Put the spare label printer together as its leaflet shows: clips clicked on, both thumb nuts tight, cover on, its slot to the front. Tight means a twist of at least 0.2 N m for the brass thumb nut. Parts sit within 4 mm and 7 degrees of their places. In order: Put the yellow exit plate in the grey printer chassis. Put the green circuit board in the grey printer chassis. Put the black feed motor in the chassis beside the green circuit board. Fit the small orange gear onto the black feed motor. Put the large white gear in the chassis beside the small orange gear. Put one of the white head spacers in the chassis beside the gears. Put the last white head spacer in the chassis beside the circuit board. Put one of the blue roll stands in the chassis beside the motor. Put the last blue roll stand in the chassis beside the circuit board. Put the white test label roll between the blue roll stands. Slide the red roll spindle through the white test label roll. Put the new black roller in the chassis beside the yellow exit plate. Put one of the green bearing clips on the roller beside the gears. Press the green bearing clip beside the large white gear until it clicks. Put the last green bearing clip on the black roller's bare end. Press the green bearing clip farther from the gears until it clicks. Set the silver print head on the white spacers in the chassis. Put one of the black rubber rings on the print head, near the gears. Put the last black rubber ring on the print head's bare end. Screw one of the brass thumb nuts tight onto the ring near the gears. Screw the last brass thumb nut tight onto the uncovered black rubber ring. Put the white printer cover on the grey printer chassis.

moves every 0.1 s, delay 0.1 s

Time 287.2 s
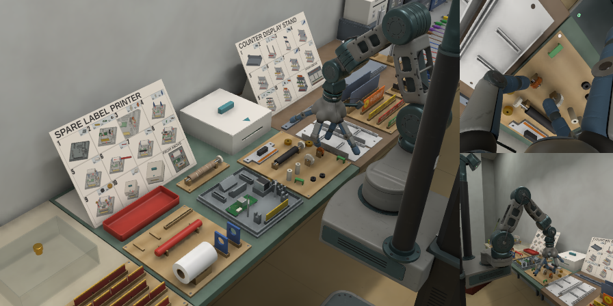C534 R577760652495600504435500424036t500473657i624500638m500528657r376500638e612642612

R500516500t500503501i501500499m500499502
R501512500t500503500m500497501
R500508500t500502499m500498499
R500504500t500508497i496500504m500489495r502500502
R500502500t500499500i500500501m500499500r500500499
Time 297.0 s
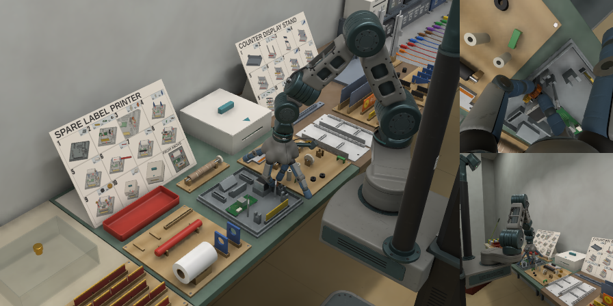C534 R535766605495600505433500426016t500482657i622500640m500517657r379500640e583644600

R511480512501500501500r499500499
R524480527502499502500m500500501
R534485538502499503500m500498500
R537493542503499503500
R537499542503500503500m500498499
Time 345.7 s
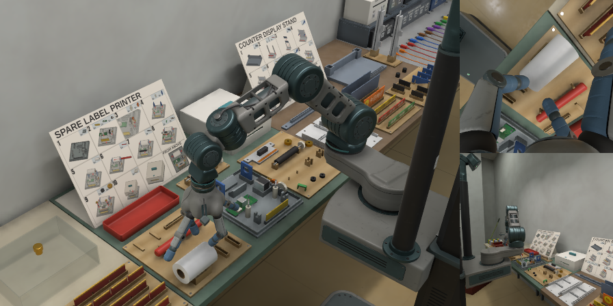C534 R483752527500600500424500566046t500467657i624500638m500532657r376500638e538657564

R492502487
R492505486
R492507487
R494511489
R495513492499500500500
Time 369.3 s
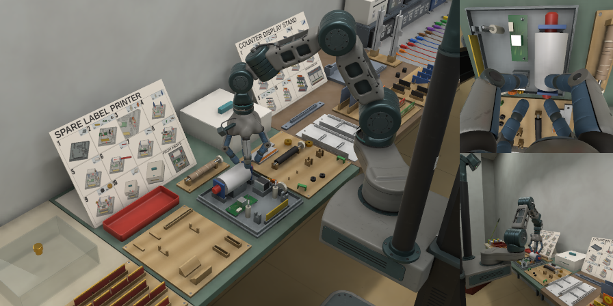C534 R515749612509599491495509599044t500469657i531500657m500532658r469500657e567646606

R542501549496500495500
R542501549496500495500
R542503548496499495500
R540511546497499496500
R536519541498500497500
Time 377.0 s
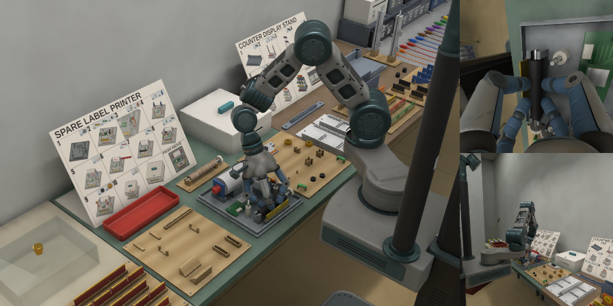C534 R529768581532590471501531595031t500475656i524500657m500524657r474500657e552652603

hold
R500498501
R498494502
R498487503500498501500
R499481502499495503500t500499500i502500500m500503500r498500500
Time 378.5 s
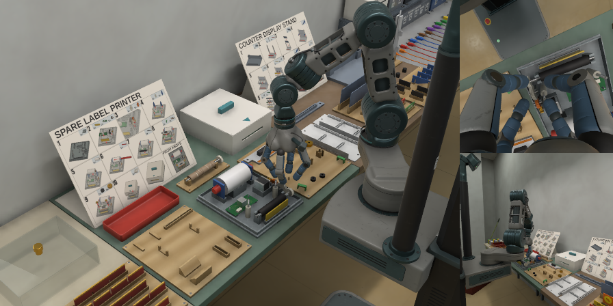C534 R541751593506599490404509526042t500470657i530500657m500530658r470500657e591638600

R525506522508456510500e539501494
R530513526508463508500e533502492
R526519523506474505500e519503494
R516523515503488502500e501506497
R507519507e493506500
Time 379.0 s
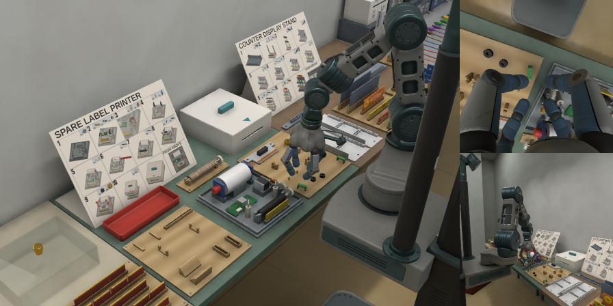C534 R555756606492600502410494457042t500470657i530500657m500530658r470500657e608638598

R502509502500500500500
hold
hold
R499505499500505500500t500502500i497500499m500496499r503500499
R499511499500509500500t500505498i492500497m500491497r508500497
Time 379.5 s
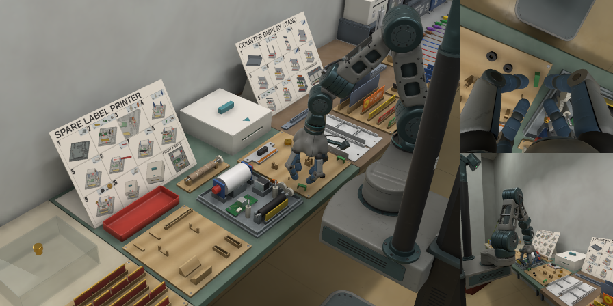C534 R556761607492600502411494455042t500470657i530500657m500530658r470500657e606640598

R499519500500509500500t500502499i497500499m500496499r503500499
R500524500500506500500t500504499i493500498m500493498r507500498
R500520500500504500500t500498502i503500502m500504502r497500502
R500512500
hold
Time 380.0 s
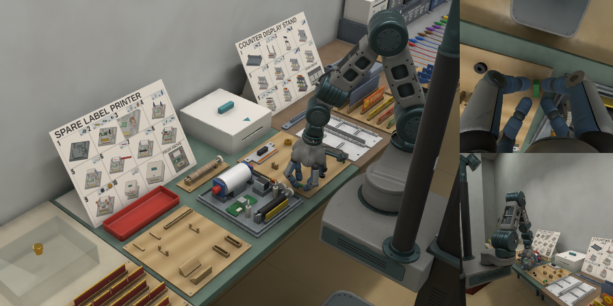C534 R556771607492600503406494466033t500473657i525500656m500525657r475500656e596644599

R500501500t500499500
Rm500501500
hold
Rt500507500i494500500m500493500r506500500
Rt500512500i488500500m500488500r512500500
Rt500512500i488500500m500488500r512500500
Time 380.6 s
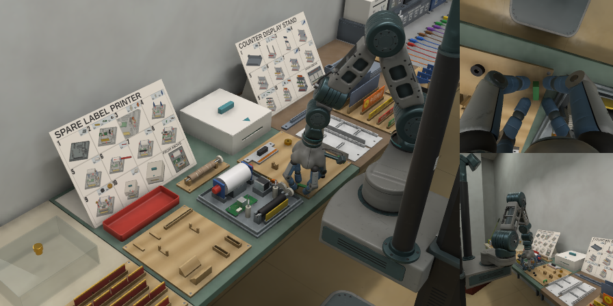C534 R556772607492600504406494466031t500475658i525500658m500525658r475500658e596644599

Rt500503498i496500498m500495498r505500498
Rt500505497i492500496m500491496r509500496
Rt500509495i486500492m500486492r514500492
Ri486500493m500486493r514500493
R500497500
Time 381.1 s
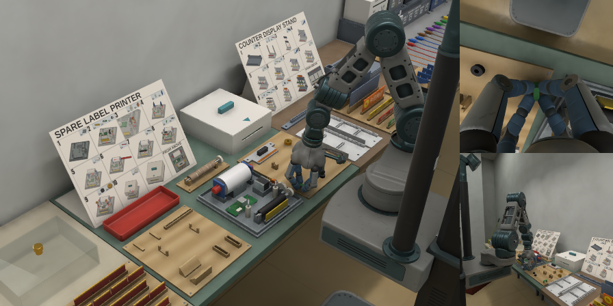C534 R556772607492600503406494466015t500483656i517500656m500517657r483500657e596644599

R500491500500501500500
R498477497500504500500
R493465492500509500500
R480464479500515500500
R468474466500518499500e496499489
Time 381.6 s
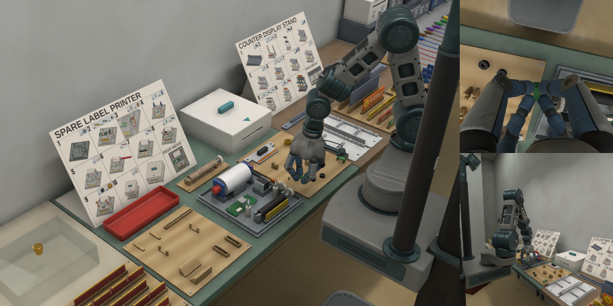C534 R554761605492600504403493475015t500483656i517500656m500517657r483500657e603640597

R465494463500516499500e475505490
R472511469500513500500e464507493
R484515482
R494510493
R500504499
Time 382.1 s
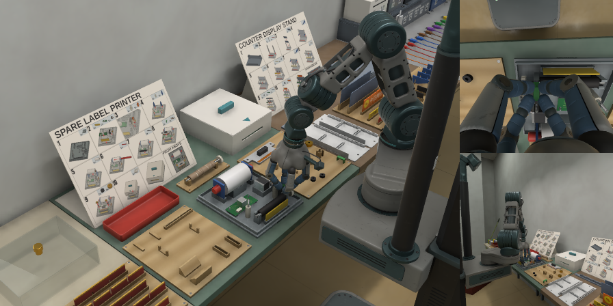C534 R541761591494600506400494497015t500483656i517500656m500517657r483500657e592642593

hold
hold
hold
R500500500500501500500
R500501500
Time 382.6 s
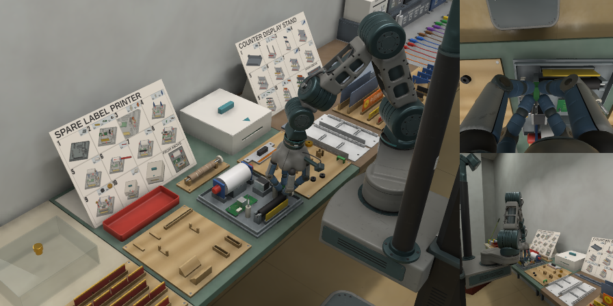C534 R541761591493600506400494497015t500483656i517500656m500517657r483500657e592642593

R501501500
R501502500
R501504500
R500506500
R500506500
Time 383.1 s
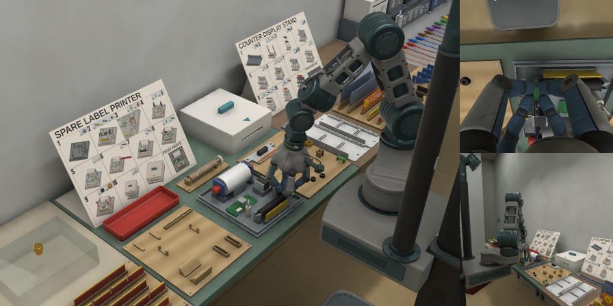C534 R541763591494600506400494497015t500483656i517500656m500517657r483500657e592642593

R500505500
R500505500
R500505500
R500499501
R500499501
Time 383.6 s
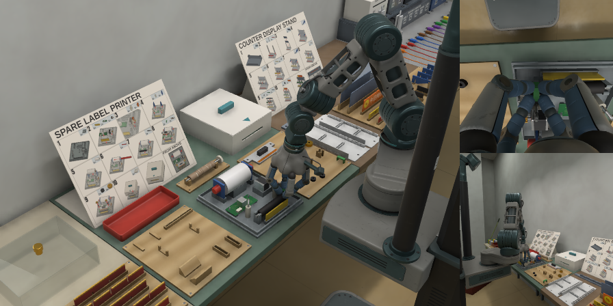C534 R541764591493600506400493497015t500483656i517500656m500517657r483500657e590643593

hold
hold
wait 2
Rt500504499i494500498m500493497r507500497
Rt500499500i499500500m500499500r500500499
Rt500498500i502500500m500502500r498500500
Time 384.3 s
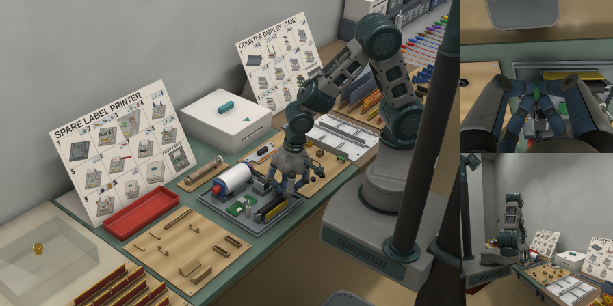C534 R541764591493600506400494497015t500483657i517500656m500517657r483500657e590643593

Rt500496500i504500500m500504500r496500500
Rt500492500i508500500m500508500r492500500
Rt500491500i510500500m500509500r491500500
Rt500495500i505500500m500506500r494500500
Ri503500501r495500501
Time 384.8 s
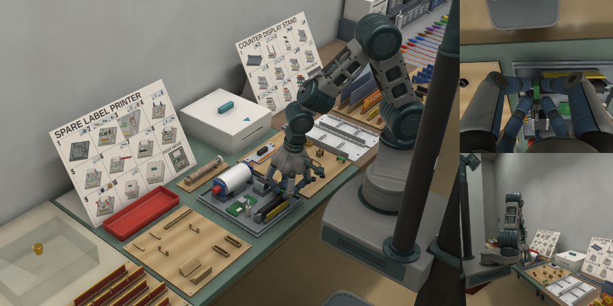C534 R541764591493600506400494497032t500474657i525500656m500525657r476500656e590643593

R500498500t500500501i503500502
R500494500r495500502
R502493499499506499500
R506494497497517499500r499500501
R509496496496525498500i499500500r501500500
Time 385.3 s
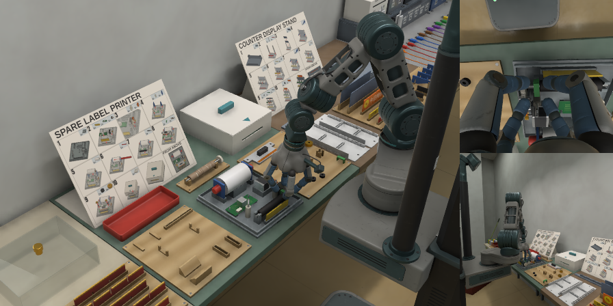C534 R542762590495600505400494504036t500473658i528500658m500528657r471500658e592642593

R511497495495529497500
R509498495496527497500
R506499496497520498500
R504500497498511499500
R502500499499505499500
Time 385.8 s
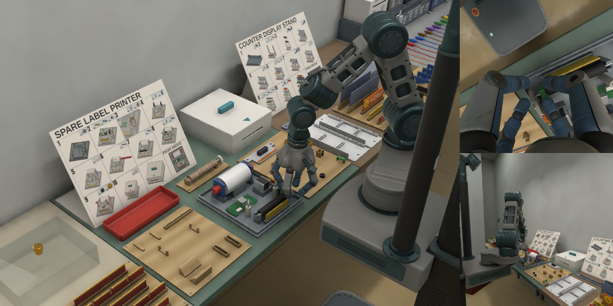C534 R546761588499600500410499544036t500473658i527500658m500528657r472500658e594642593

hold
hold
R499504500
R499507500
R499507500
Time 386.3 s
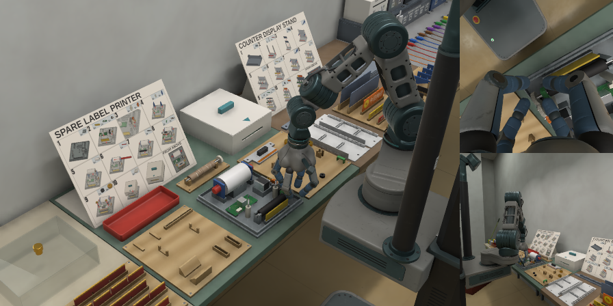C534 R546762588500600500412501548036t500473658i527500658m500528657r472500658e593643593

R500507500
R501508500500499500500
R502509500m500503503
R503510499
R503510499m500506505
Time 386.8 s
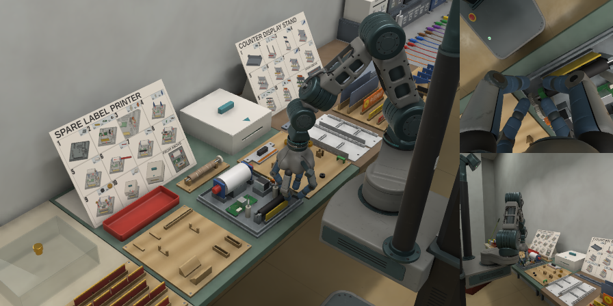C534 R545763588498600500412498548032t500473658i527500658m500524654r472500658e593643593

Rm500507505
Rm500508506
R504510498m500510506
Rm500511507
R504508498m500512507
R504501498m500513507
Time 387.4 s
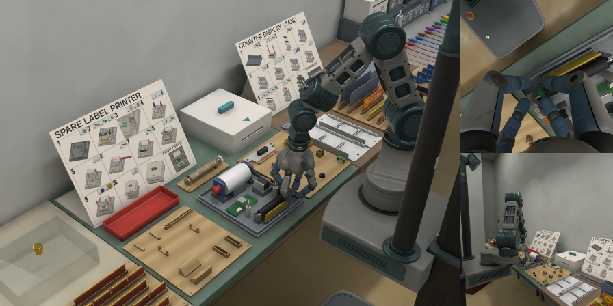C534 R545763588497600501412497548031t500473658i527500658m500523655r472500658e593643593

R504493499m500514507
R503486502m500512505
R506483508499499499500m500504501
R519488524499497499500m500495497
R532495541499494498500m500492496
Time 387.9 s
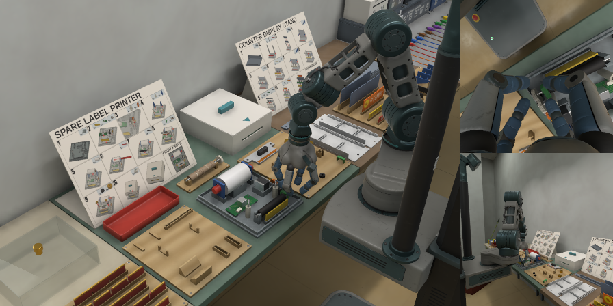C534 R547758589499600500412499547044t500473658i527500658m500536662r472500658e598641594

R539499550499491498500
R540500551498490499500
R540500550498489499500
R541500551498489498500m500499499e520502507
R541500552498489498500
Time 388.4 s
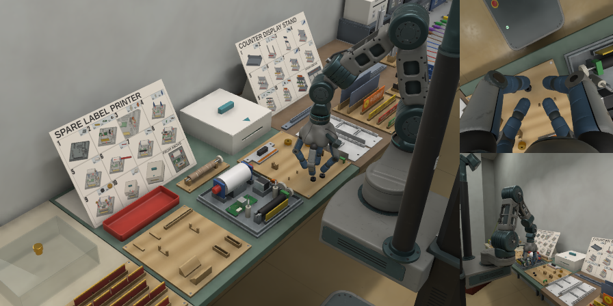C534 R569757616502600496405503531037t500473658i527500658m500528658r472500658e614639600

R541501551499489498500
R539503550499490499500
R537505547499491499500
R527509535500494499500
R515513520500496499500
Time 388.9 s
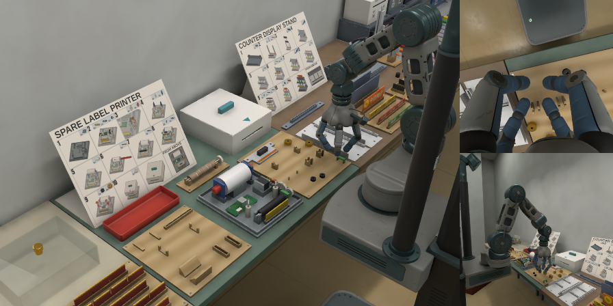C534 R588758640504600493401505515036t500473658i527500658m500527657r472500658e618641607

R505510508
hold
hold
hold
hold
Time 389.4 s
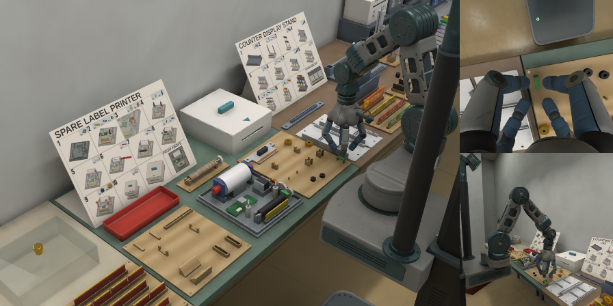C534 R592761645505600493401506511036t500473658i527500658m500527657r472500658e617642611

hold
R500501500500498500500t500499500i501500500m500501500
R500504499500493500500
R500506499500490500500
R500506499500493499500
R500505500501496500500
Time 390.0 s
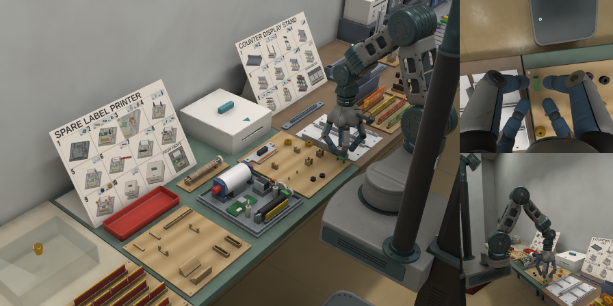C534 R592763645506600493400506503037t500472658i528500658m500528657r472500658e616643612

R500506500
R500506500500498500500
R499506500500498500500
R499505500500498500500
R500506499500498500500
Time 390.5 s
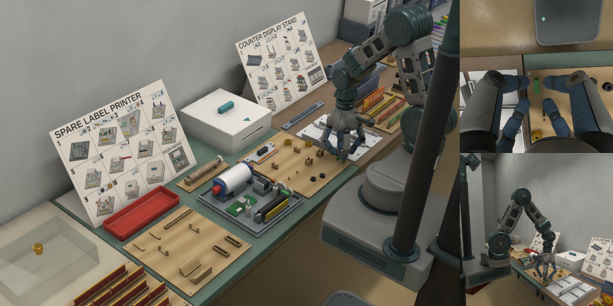C534 R592766645506600494400506498038t500472658i528500658m500528657r472500658e615644613

R500506500500498500500
R500506500500497500500
R500505500
R500506499500498500500
R500506500e500505501
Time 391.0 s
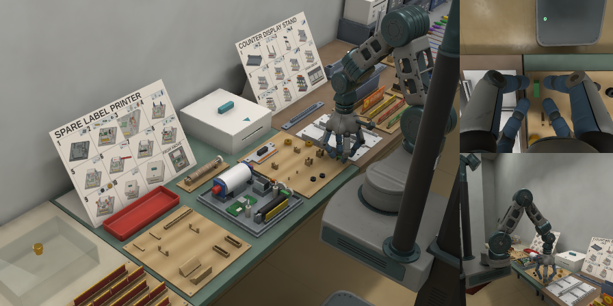C534 R592769645506600494400506493038t500472658i528500658m500528657r472500658e613645616

R500506500
R501505500
R500503500
hold
hold
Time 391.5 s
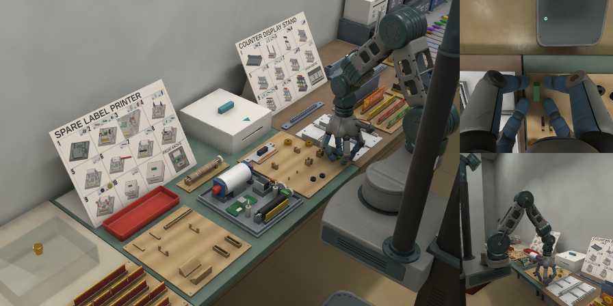C534 R592772645507600494400506492038t500472658i528500658m500528657r472500658e612647616

Rt500511500i488500500m500490500r511500500
Rt500513500i487500500m500488500r513500500
Rt500509500i492500500m500488500r511500500
Rt500504498i494500497m500495498r506500497
Rt500506496i489500494m500492495r509500495
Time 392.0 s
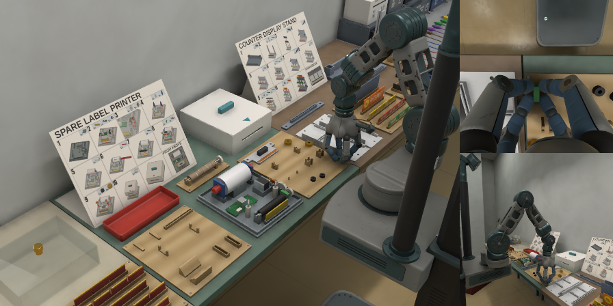C534 R592772645506600494400506492018t500482658i519500659m500519658r482500658e613647616

Rt500510494i484500491m500487492r514500492
R500499500t500509495m500487493
R500496500i486500493
R497488498
R493475493
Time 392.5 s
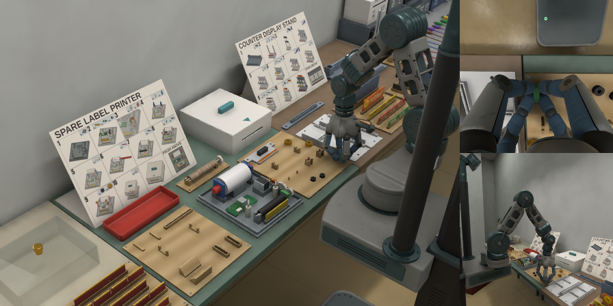C534 R592771645506600494400506492015t500483656i517500657m500517656r483500657e613647616

R484467483
R472468470
R462476461
R458486455
R456494453499501499500
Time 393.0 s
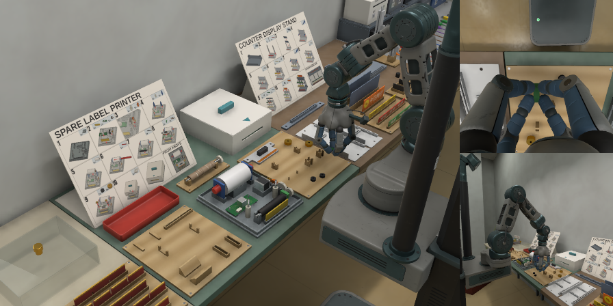C534 R581757633506600495400506492015t500483656i517500657m500517656r483500657e615640604

R455499453
R455500453
R456500453499501501500e474504494
R456500453e472506492
R456500453e468507492
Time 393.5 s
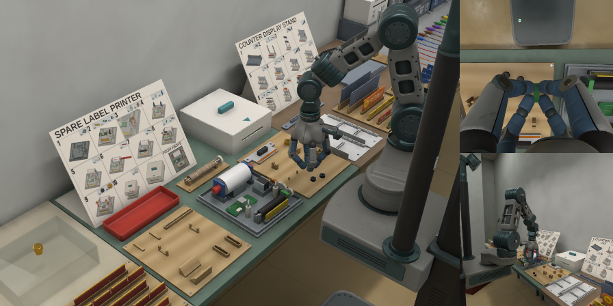C534 R558755609507600495400507494015t500483656i517500657m500517656r483500657e603640601

R455500453e465507491
R455501453500501500500e463508489
R457500453e462510487
R456501453
R460505457
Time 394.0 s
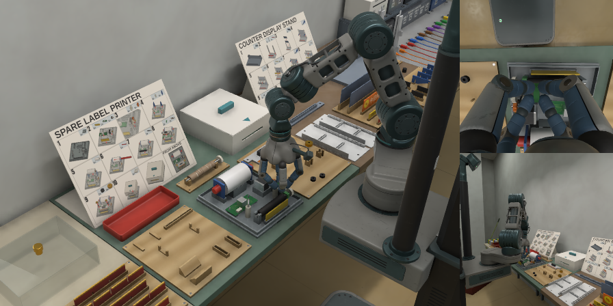C534 R534755584508600495400507495015t500483656i517500657m500517656r483500657e584644595

R467513465
R478516477
R489513490t500507497i486499493m501488494r512499493
R497507498
hold
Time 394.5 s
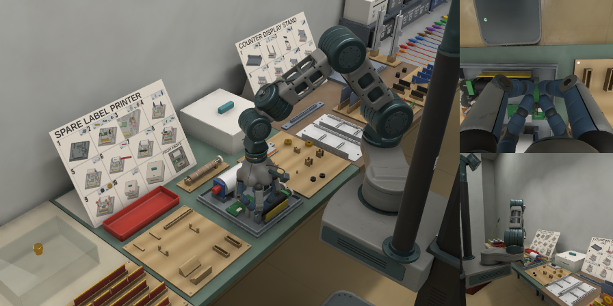C534 R520761568508600495400507495015t500483656i517500657m500517656r483500657e568650588

R501501501
hold
hold
R500500500500501501500
R501500500
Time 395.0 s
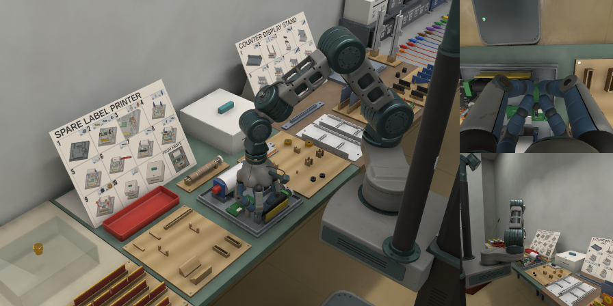C534 R520762568507600495400507495015t500483657i517500657m500517656r483500656e568650589

R502501500499501501500
R501503500
R500504500i486499493m501488493r512499494
R499505500
R500505500i486499493m501488494r512499494
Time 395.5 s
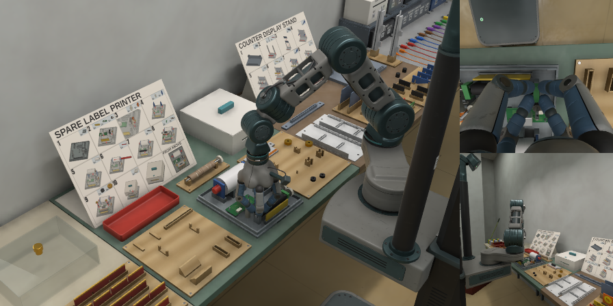C534 R520763568506600494400505497015t500483657i517500657m500517656r483500656e568650589

R500505500i486499493m501488494r512499494
R500500500i486499493m501488494r512499494
Ri486499493m501488494r511499495
Ri486499493m501488494r512499495
Ri486498493m501488494r512498494
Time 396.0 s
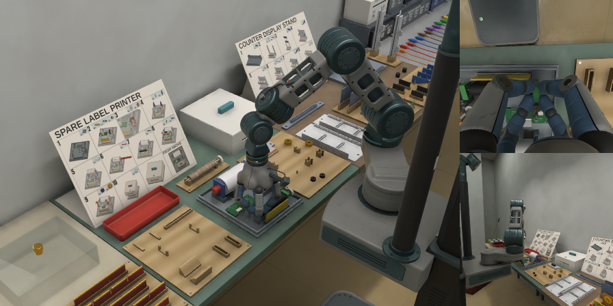C534 R520764568506600494400505497015t500483657i517500657m500517656r483500656e568651589

Ri486498493m501488494r512498494
Ri486498493m501488494r512498494
R501500500t500505497i490499495m501492496r508499496
Rt500502499i497500499m500498499r502500499
Rt500499500i501500500m500501500r499500500
Rt500497500i503500500m500503500r497500500
Rt500494500i506500500m500505500r495500500
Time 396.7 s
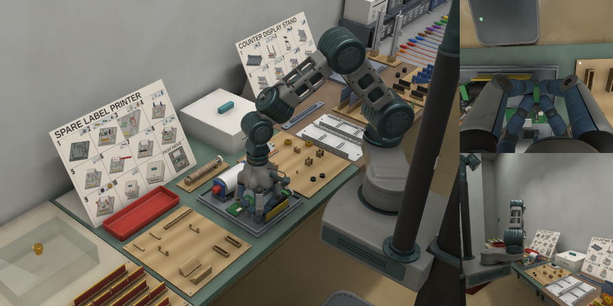C534 R520764568506600494400505497019t500482657i519500657m500519656r482500657e568651589

Rt500491500i509500499m500509500r491500500
Rt500493501i508500500m500508501r492500501
Ri504500500m500504501r495500501
R500499500
R500496500
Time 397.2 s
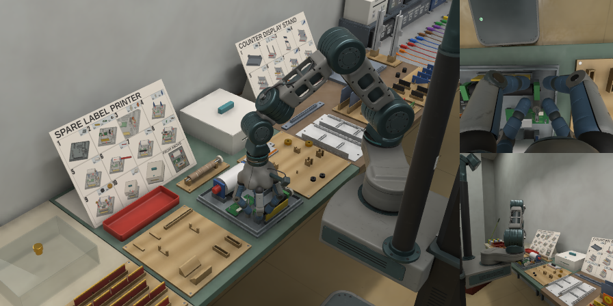C534 R520764568506600494400505497036t500473657i527500657m500528657r473500657e568651589

R499493501501497500500
R497494505501487502500
R494496508502477504500
R494498511502471505500
R494499510502471504500
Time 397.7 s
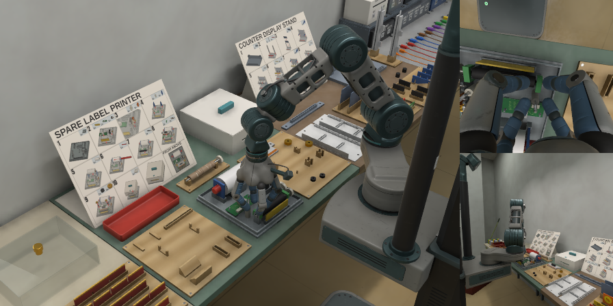C534 R518761571503600496404502474036t500473658i527500657m500527657r473500657e569649589

R495499508502478503500
R496499505502486502500
hold
R500500501501498500500
hold
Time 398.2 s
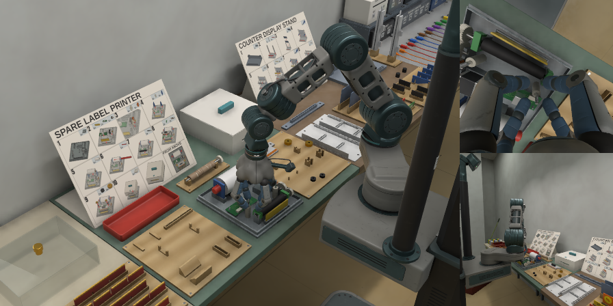C534 R516761574500600499415499447036t500473658i527500657m500527657r473500657e569649589

hold
R500503499
R500506499
R499507499
R500507500
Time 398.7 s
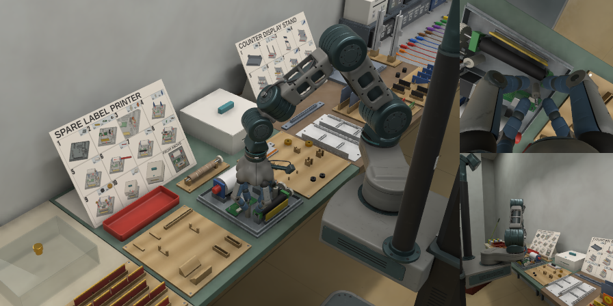C534 R516762573500600500415500447036t500473658i527500656m500527657r473500657e568649589

R500508501i501500501
R499509501i502500502
R499510502i503500503
R499511502
Ri504500504
